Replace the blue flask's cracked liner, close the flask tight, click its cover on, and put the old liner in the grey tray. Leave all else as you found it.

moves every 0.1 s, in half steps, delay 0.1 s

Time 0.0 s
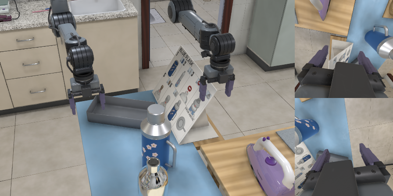C536 R442688487500600500403500474094e409641571 L559686503500600500404500473094e531634589

hold
R500494500 L500494500
R500482500e500482500 L500482500e500482500
R500472500e500468500 L500472500e500468500
R500472500e500468500 L501472498e500468500
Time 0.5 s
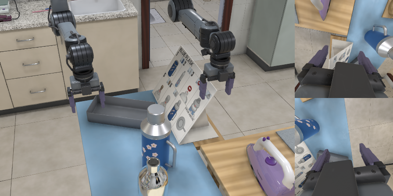C536 R442685487500600500403500474094e409640571 L559683503500600500404500473094e531633589

R499486502e500482500 L500486500e500482500
hold
R500500500
hold
L500498500
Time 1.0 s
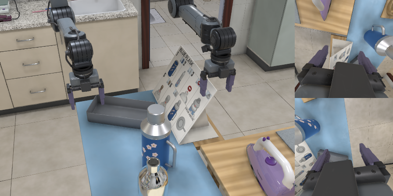C536 R442683487500600500403500474094e409635571 L559680503500600500404500473094e531628589

hold
B501499503
B505496510
B510492520
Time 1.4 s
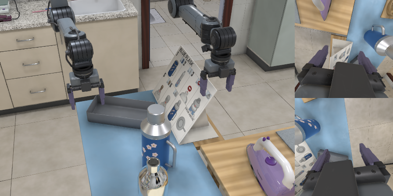C536 R443683487500600500404500473094e409635570 L560680503500600500404500473094e531629589

B514488530
B518485539
B522482547
B525479555
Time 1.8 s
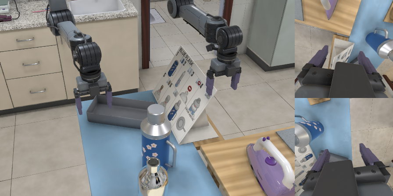C536 R451683479500600500406500466094e410635560 L566680505500600500406500465094e531629589

B529477561
B532475567
B534473572
B536472575
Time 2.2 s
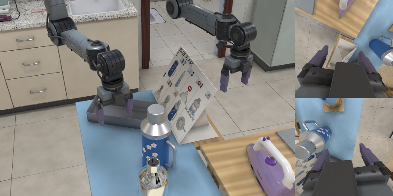C536 R472683466500600500414500449094e417635538 L580680513500600500415500448094e530629588

B537472578
B538471579
B538471579
B537471579
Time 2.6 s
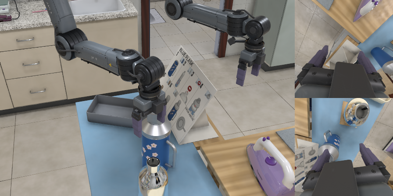C536 R505683454500600500431500428094e436635505 L597680528500600500431500427094e528629586

B536472577
B535473572
B532475567
B529477563
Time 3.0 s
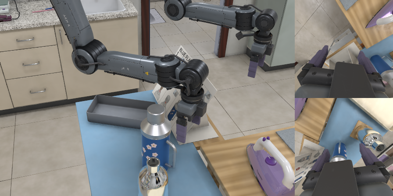C536 R532683450499600500447500415094e451635489 L607680542500600500448500415094e528629586

B526479557
B523481549
B519484541
B515488532
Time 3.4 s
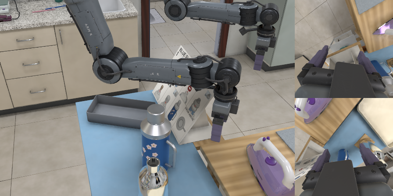C536 R558683453500600500464500407094e472635474 L614680557500600500465500406094e528629584

B511491523
B506495513
B502497506
B499496507
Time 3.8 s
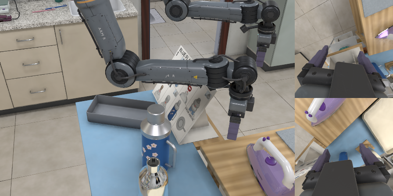C536 R566682454500600500470500405094e477635472 L616680562500600500471500404094e528629584

B498492514
B498486524
B497480534
B496475543
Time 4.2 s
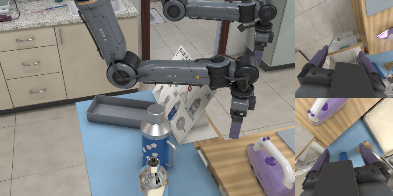C536 R568683456500600500474500403094e478635470 L613680565500600500475500403094e524629584

B496471551
B496467558
B496463564
B495460569
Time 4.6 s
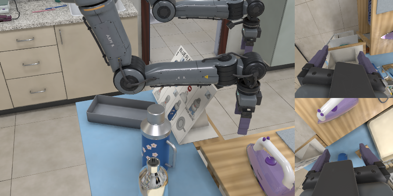C536 R574683462500600500489500401094e484635462 L602680577500600500490500401094e512629582

B495457573
B495456577
B495455579
B495454579
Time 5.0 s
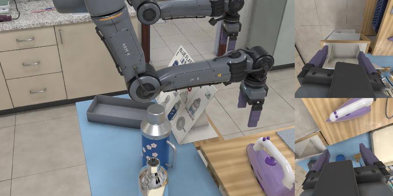C536 R582683471499600500511500401094e494635451 L583680590500600500512500401094e494629575

B495454579
B495456577
B495457575
B495459571
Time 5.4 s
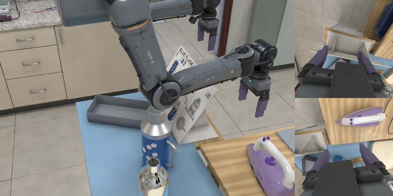C536 R587683484500600500535500406094e507635443 L560680599500600500536500407094e477629563

B495462566
B496465561
B496469554
B496474546
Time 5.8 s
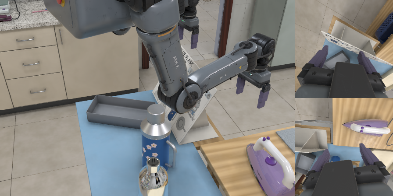C536 R589683495500600500554500416094e519635439 L539680603500600500554500416094e466629550

B497479538
L499500502 B498483529
B498488520
B499494511
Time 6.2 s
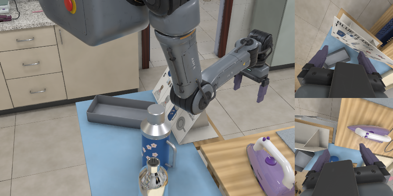C536 R590683502500600500563500423094e527635438 L527680603500600500564500423094e460629542

hold
hold
hold
hold
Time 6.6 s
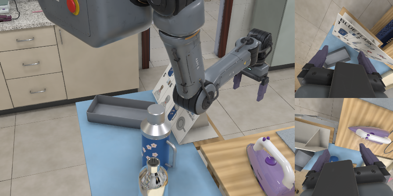C536 R590683504500600500565500424094e528635438 L525680603500600500565500424094e459629540

hold
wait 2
Re495500508
hold
Re494498513
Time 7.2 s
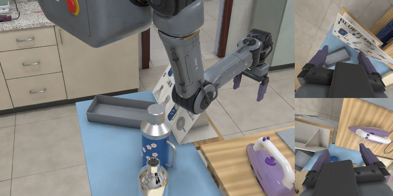C536 R590683503500600500565500424094e527635438 L525680603500600500565500424094e459629540

hold
Re499496516
hold
Re502494518
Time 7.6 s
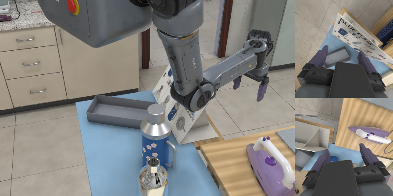C536 R590683504500600500565500424094e527635441 L525680603500600500565500424094e459629540

Re506492523
Re507490522
R498502499500498500462e505492518 L501500496500500500492
R493504493502494497500e493502500 L497500476502504497500
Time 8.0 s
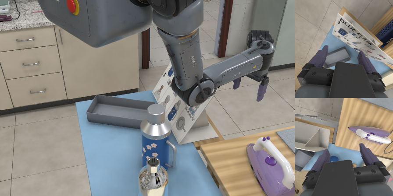C536 R590683504500600500565500424094e527633445 L525680603500600500566500424094e459628540

R483508486506488494500e478512479 L491502451505506492500
R471514479511480490500e467518459 L486504424509510489500
R468516476513474487500 L485502406510512488500
R463516473516470487500 L484502396509514487500
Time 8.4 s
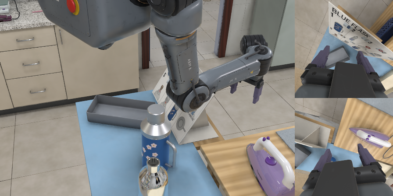C536 R585685501506600506573500432076e524635441 L523680590507600505561500421086e452634531

R462516475518470488500 L484502394508514488500
R462516475518470488500 L483502395507514490500
R460516476518470490500 L484502396505514492500
R459516475519470493500 L484502394502512494500
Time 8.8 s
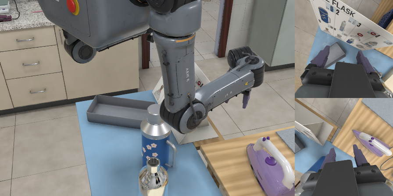C536 R577688495513597521587499451056e519639422 L519680567516598510552500415086e436639516

R458516477522470493500 L481502394501512496500
R458516477522470493500 L481502394501514498500
R456514476520470494500e501474400 L479502393500514500500
R458512477522472495500 L480500396499514502500
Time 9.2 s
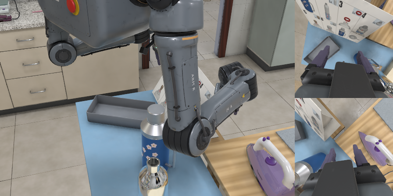C536 R567692489511592538596500472056e519636398 L515681543519598510543501410086e420639512

R459514475522472495500 L481502394497514505500
R457514474523470498500 L479504393496514507500
R456514476522470500500 L481502394496514509500
R457514474522472500500 L479502393495514511500
